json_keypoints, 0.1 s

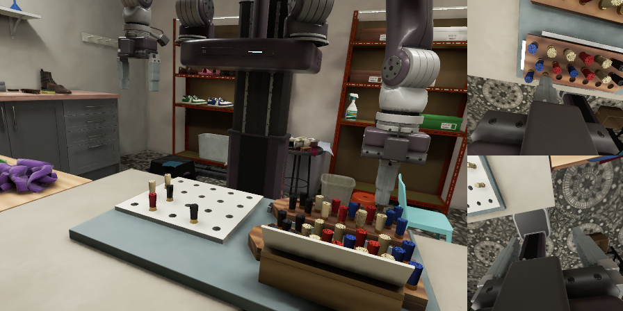R 317 -201 249, 0 0 -100, 0 -100 0, 94. L 372 425 87, 1 0 -100, 1 -100 0, 0. Base. Camera 915 362 270, -88 -39 -25, -42 91 6
{"right": {"points": [317.5, -200.4, 368.6, 317.3, -143.6, 248.5, 317.3, -257.6, 248.6]}, "left": {"points": [371.4, 425.1, 206.6, 372.6, 415.3, 86.6, 372.4, 435.3, 86.6]}, "base": [0.0, 0.0, 0.000]}

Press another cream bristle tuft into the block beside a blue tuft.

{"right": {"points": [317.3, -200.9, 368.6, 317.1, -144.0, 248.5, 317.2, -258.0, 248.6]}, "left": {"points": [370.8, 424.6, 196.9, 372.0, 414.6, 76.9, 371.8, 434.9, 76.9]}}
